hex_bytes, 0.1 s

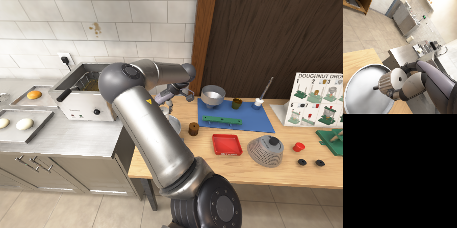R -38 442 451, 0 100 0, -98 0 -17, 46, tips 12 10 105, 20 70 106, 5 69 105, -8 36 47. Base. Head -61 45. Camera 647, 0 71 71, 100 0 0

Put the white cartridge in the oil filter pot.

7FE7FE85D8008008009C4800800800800800800800800800800800800800800800800800
